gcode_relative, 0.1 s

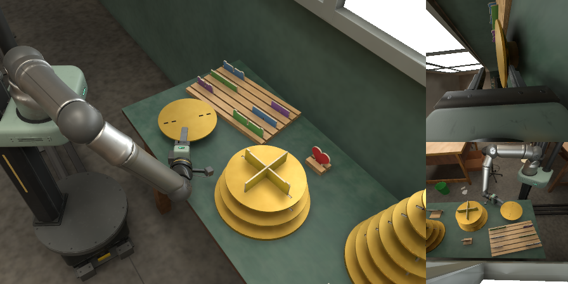R 500 -69 69, 6 99 -9, -1 -9 -100, 52. Base. Camera 563 -940 1054, 2 65 -76, 100 -3 0

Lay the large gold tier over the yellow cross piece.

G91 G1 X0.0 Y0.0 Z0.0 A0.0 B0.0 C0.0 S12.4
